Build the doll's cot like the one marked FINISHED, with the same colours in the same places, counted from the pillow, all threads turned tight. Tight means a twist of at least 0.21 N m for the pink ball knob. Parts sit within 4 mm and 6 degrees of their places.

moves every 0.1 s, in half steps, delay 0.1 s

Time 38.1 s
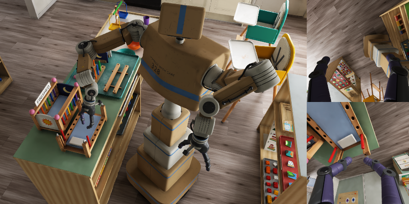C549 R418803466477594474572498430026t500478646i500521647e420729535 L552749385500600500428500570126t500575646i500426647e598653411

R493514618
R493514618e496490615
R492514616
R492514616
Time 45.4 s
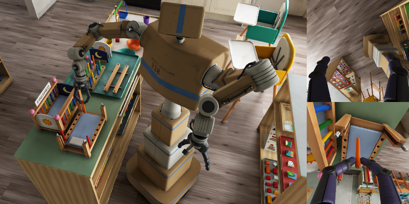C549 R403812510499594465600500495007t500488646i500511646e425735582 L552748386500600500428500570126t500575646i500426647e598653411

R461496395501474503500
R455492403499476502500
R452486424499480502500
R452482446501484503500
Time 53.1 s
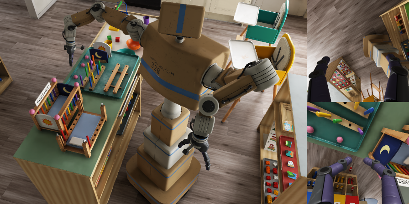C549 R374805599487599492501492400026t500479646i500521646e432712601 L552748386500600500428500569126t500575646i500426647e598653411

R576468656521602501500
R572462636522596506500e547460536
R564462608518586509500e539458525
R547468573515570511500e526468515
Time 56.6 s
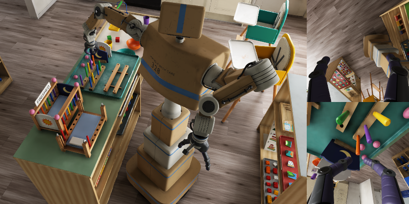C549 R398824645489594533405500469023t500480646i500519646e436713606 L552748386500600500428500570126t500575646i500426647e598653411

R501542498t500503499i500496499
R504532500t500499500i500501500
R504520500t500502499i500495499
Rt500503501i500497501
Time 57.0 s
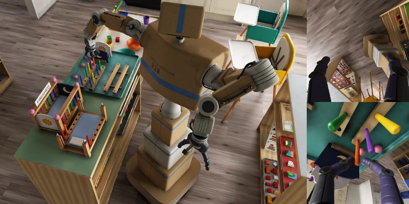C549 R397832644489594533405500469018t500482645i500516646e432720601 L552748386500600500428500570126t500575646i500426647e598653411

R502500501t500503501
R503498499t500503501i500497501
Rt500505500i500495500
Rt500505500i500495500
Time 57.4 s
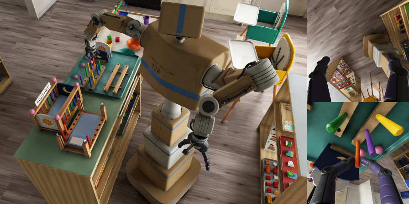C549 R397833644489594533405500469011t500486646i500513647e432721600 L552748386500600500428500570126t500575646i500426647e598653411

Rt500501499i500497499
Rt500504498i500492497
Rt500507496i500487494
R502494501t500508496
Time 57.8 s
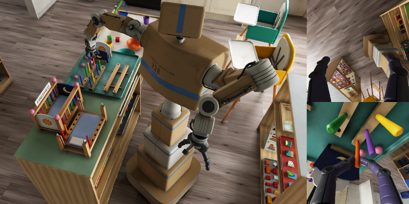C549 R397833644489594533405500469008t500487646i500511647e432721600 L552748386500600500428500570126t500575646i500426647e598653411

R504478502t500509497i500488495
R504456502i500488495
R503426499
R503402499
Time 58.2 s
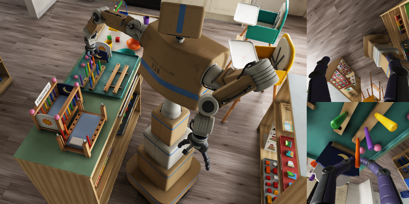C549 R397828645489594533405500469007t500487646i500511647e433718603 L552748386501600500428500570126t500575646i500426647e598653411

R505388498e552428545
R505384494
R504388478500494500500
R505392458500486500500
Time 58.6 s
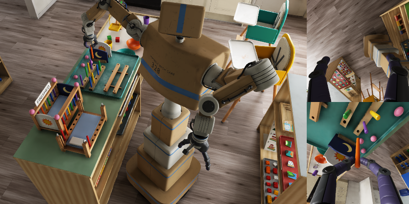C549 R398805643488594533405499468007t500488646i500511647e444703612 L552748386501600500428500570126t500575646i500426647e598653411

R508410433501478498500
R508434413501472498500
R510464396498468499500
R511486388498464499500
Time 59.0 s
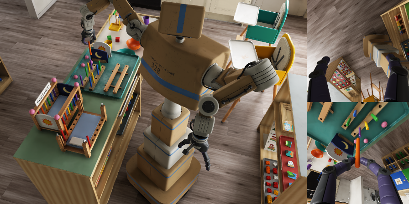C549 R398789629483594531412500453007t500488646i500511647e452692616 L552748386501600500428500570126t500575646i500426647e597653410

R510502385500464500500
R510510385500464500500
R511512388498464499500
R511512388498464499500
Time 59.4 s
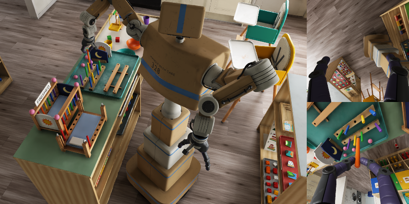C549 R400790605476594526427500432007t500488646i500511647e451691615 L552748386501600500428500570126t500575646i500426647e597653411

R510512385500464500500
R510512385500464500500
R510512385500464500500
R510512385500464500500
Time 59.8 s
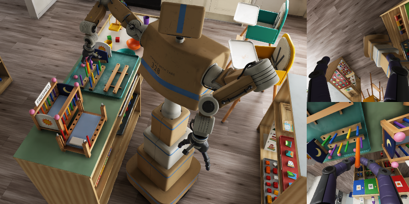C549 R402793582470594519447500415007t500488646i500511647e442698610 L552748386501600500428500570126t500575646i500426647e597653411

R509512387500464500500
R509512392500464500500
R509510411500470500500
R508508428500476500500e465536452
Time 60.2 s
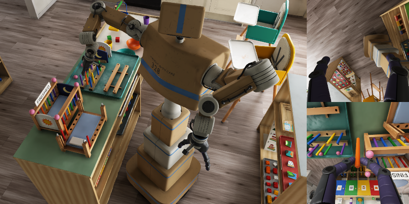C549 R403796558467594511470500405007t500488646i500511647e431710601 L552748386501600500428500570126t500575646i500426647e598653411

R505506438500480500500e467516453
R503504433500478500500e465502443
R504508413500472500500e460504430
R503512395500468500500e458506416
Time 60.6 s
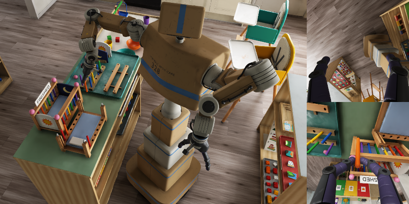C549 R404798544466594505486500401007t500488646i500511647e424715590 L552748386500600500428500570126t500575646i500426647e598653411

R504516389500466500500e463502405
R503516386500464500500e468494405
R500514387500462500500e477496409
R500516389497464501500e485506420
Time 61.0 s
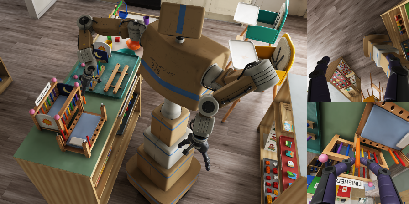C549 R404802521466594497510501401007t500488646i500511647e417715571 L552748385501600500428500570126t500575646i500426647e598653411

R500518387497464501500e490508418
R506520390498462499500e498516420
R513520393498462499500e503518424
R524524394498462499500e508530428
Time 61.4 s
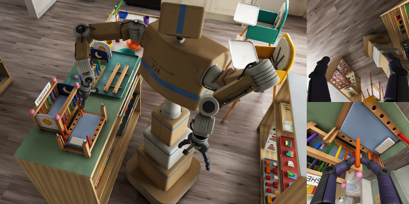C549 R404806498468594488536501407007t500488646i500511647e415717554 L552748386500600500428500570126t500575646i500426647e598653411

R537528398499460502500e511528426
R549530406499460502500
R560532416497462501500
R562528430498468499500
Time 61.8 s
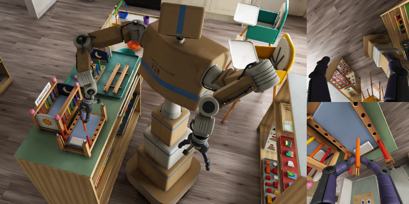C549 R412813477472594480560501420007t500488646i500511647e417722539 L552748385500600500428500570126t500575646i500426647e598653411

R552522452498476499500
R535514472500484500500
R515504492
R504498500498498499500
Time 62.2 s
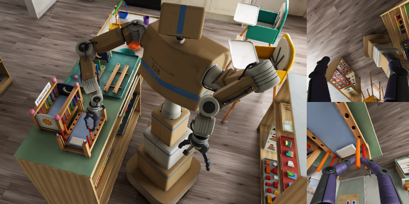C549 R421818467476594476572501431007t500488646i500511647e421726530 L552748385500600500428500570126t500575646i500426647e598653411

hold
hold
R499514502
R499528502
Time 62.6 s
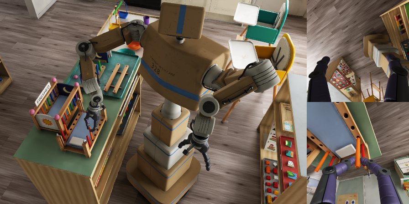C549 R421818467476594475572500431007t500488646i500511647e421726530 L552748385500600500428500570126t500575646i500426647e598653411

R499534502
R499528502501500503500
R500518504
hold
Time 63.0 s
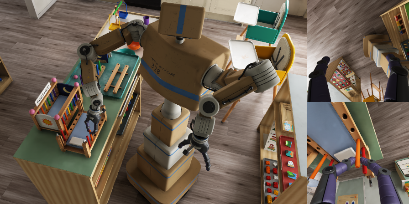C549 R421825467475594476572501431007t500488646i500511647e422730529 L552748385500600500428500570126t500575646i500426647e598653411

hold
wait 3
R498496504
hold
hold
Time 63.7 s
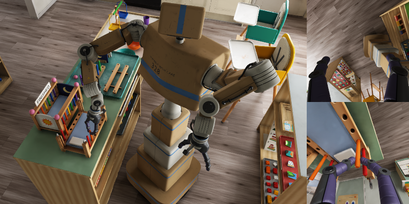C549 R420825467475594476572501431007t500487646i500511647e422731529 L552748385500600500428500570126t500575646i500426647e598653411

R501498503
hold
Rt500507497i500491496
Rt500502499i500497499
Rt500499500i500501500
Rt500497500i500503500
Rt500496500i500504500
hold
Rt500499500
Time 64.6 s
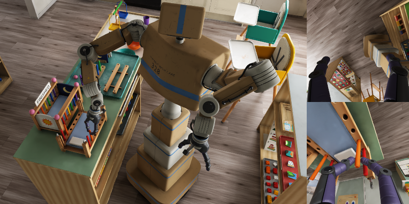C549 R420825467475594476572501431013t500485646i500514647e422731529 L552748385500600500428500570126t500575646i500426647e598653411

hold
R501494503t500495500i500506500
R501476503t500495500
R501454503
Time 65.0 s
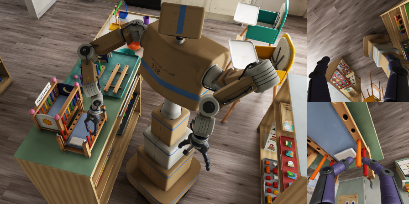C549 R420824467475594476572501431020t500481646i500518647e422731529 L552748385500600500428500570126t500575646i500426647e598653411

R501436507i500502500e487458505
R500430518501500498500
R497448549
R489476583504500497500
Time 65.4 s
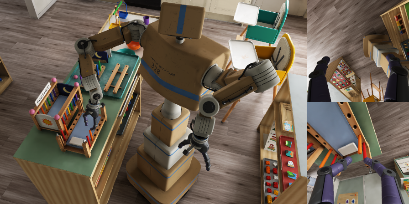C549 R420812469475594476572501431026t500478646i500521647e419723531 L552748385500600500428500570126t500575646i500426647e598653411

R485494606504500497500
R485500615504500497500
R487504616503500495500
R487506616504500495500
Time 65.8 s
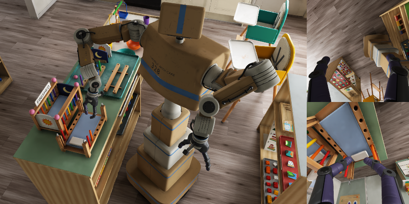C549 R417811491477595477572501431026t500478646i500521647e415721549 L552748386500600500428500570126t500575646i500426647e598653411

R487508611504500497500
R486508613504500497500
R487510616504502495500
R486508613
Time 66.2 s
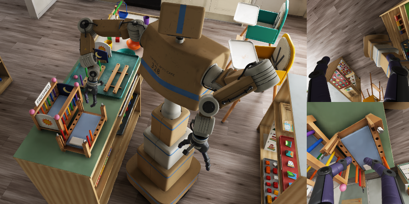C549 R414813514480596480572501431026t500478646i500521647e417720572 L552748386500600500428500570126t500575646i500426647e598653411

R487510611502500496500
R486510613502500496500
R487510611504500497500
R489510612504500497500
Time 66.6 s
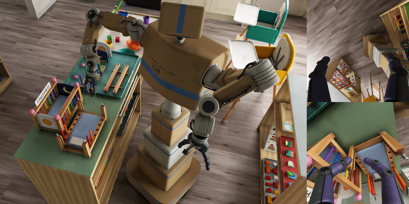C549 R411816537482597482572500430026t500478646i500521647e426716593 L552748386500600500428500570126t500575646i500426647e598653411

R489510612504500497500
R487510611504500497500
R488510609504500497500e542484542 Le498500499
R488510614504500497500
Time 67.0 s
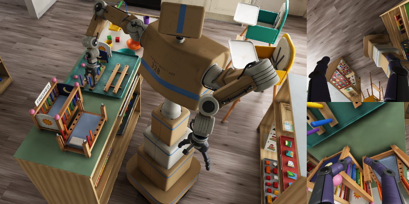C549 R408818560484597484572500430026t500478646i500521647e435711605 L552748386500600500428500570126t500575646i500426647e598653411

R488510609504500497500
R488510614504502497500
R489508608504502497500
R489508601504500497500
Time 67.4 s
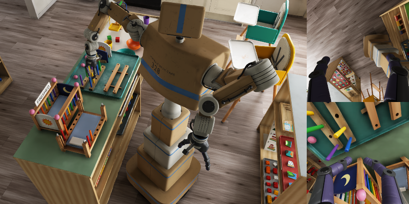C549 R405821583487598486571500430026t500478646i500521647e442708612 L552748386500600500428500570126t500575646i500426647e598653411

R492506578
R496502551
R500498524
R502498510
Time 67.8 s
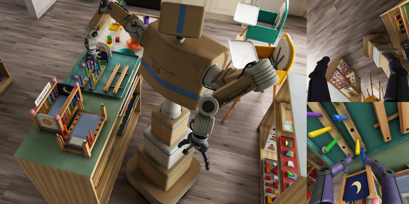C549 R403823597488598487572500430026t500478646i500521647e444707613 L552748386500600500428500570126t500575646i500426647e598653411

hold
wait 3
R504496497
R504496495
hold
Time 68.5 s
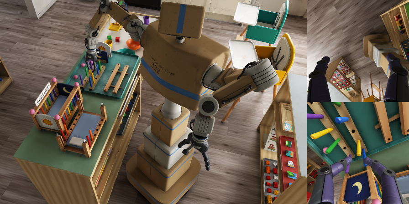C549 R403823598488598487572500430026t500478646i500521647e444707613 L552748386500600500428500570126t500575646i500426647e598653411

hold
hold
R505524503t500503499i500496499
R507548503t500506498i500491497
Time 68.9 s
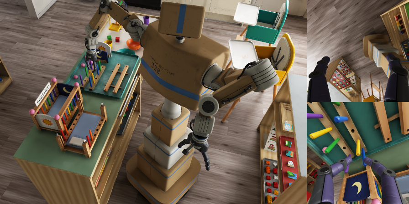C549 R403823597487598487571500430026t500478646i500521647e444707613 L552748386500600500428500570126t500575646i500426647e598653411

R505548503t500502499i500497499
R504534500t500504499i500494498
R504518500t500502501i500498501
hold
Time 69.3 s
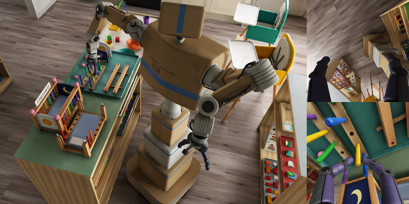C549 R404832597488598487572500430015t500483645i500515645e438712608 L552748386500600500428500570126t500575646i500426647e597653411

Rt500502501i500499502
Rt500504501i500497501
Rt500504500i500496500
Rt500505500i500495500
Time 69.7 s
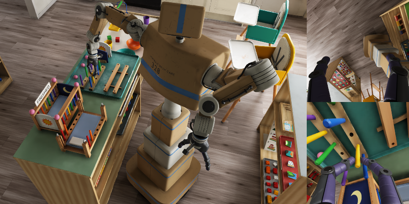C549 R404833598488598487571500430010t500486646i500513647e437712607 L552748386500600500428500570126t500575646i500426647e598653411

Rt500502499i500497499
Rt500505498i500492497
R502494501t500508496i500487494
R502478501
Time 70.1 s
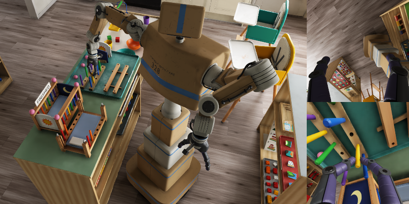C549 R404833598488598487572500430008t500487646i500512647e438712607 L552748386500600500428500570126t500575646i500426647e598653411

R503458499t500509497i500487495
R503426499
R504402495
R503388488501502498500
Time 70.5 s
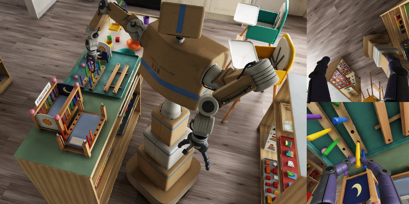C549 R403822597487598487571500430007t500488646i500511647e443708612 L552748386501600500428500570126t500575646i500426647e598653411

R502386477
R502392459
R503400442500502500500
R503424419500504500500
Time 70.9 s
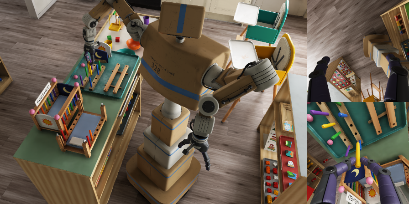C549 R404800591487598488571501429007t500488646i500511647e452699617 L552748386501600500428500570126t500575646i500426647e597653411

R503448400498506499500
R505478387498506499500
R503500382498506499500
R503516386500506500500
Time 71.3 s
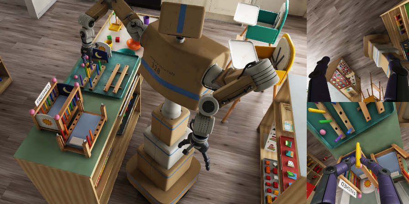C549 R404792571487598488568501427007t500488646i500511647e448699615 L552748386501600500428500570126t500575646i500426647e597653411

R501520385500506500500
R501522385498506499500
R500522387498506499500
R499522385500506500500
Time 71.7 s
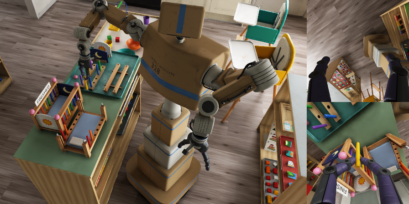C549 R404797547487599489565500424007t500488646i500511647e434708604 L552748386501600500428500570126t500575646i500426647e598653411

R494522387499506502500
R492522386499506502500
R490524387500506500500e455530385
R486522389500506500500e463512383
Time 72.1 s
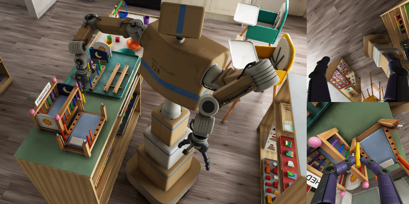C549 R402802524487598489561500421007t500488646i500511647e421719584 L552748386500600500428500570126t500575646i500426647e598653411

R477522390499506502500e473510381
R471528393499506502500e484518384
R463534401501506503500
R452540411499506502500
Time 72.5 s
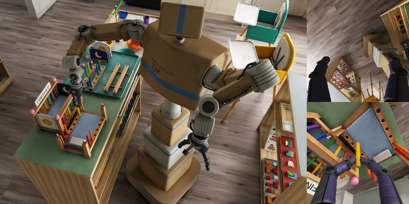C549 R397808501486599490558500418007t500488646i500511647e416722561 L552748386500600500428500570126t500575646i500426647e598653411

R447540426499506502500
R449536449
R461524470498504504500
R480512491
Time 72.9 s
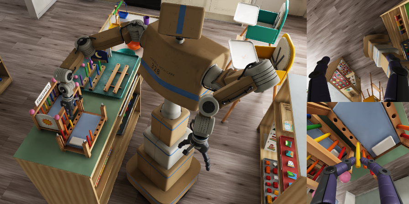C549 R386816487486599491555501416007t500488646i500511647e418727539 L552748385500600500428500570126t500575646i500426647e598653411

R493504501
hold
hold
hold
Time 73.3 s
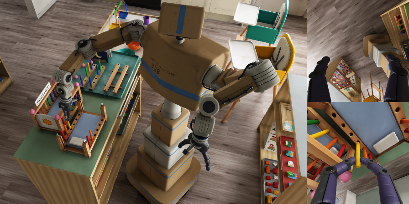C549 R384817486485598491554501416007t500488646i500511647e419728536 L552748386500600500428500570126t500575646i500426647e598653411

hold
hold
R503498504
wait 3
R505512503
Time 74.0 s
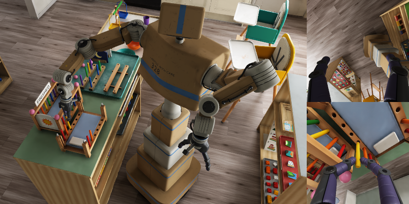C549 R384818486484598491554501416007t500488646i500511647e419728537 L552748386500600500428500570126t500575646i500426647e598653411

R506528505498500499500
R505534504
R503528504
R504514502
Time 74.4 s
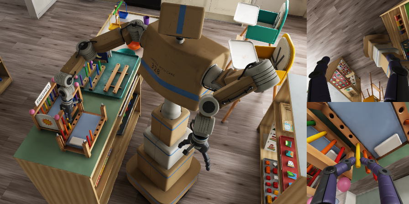C549 R385823486485598490554500416007t500488646i500511647e420730536 L552748386500600500428500570126t500575646i500426647e598653411

hold
hold
hold
Rt500504498i500493497
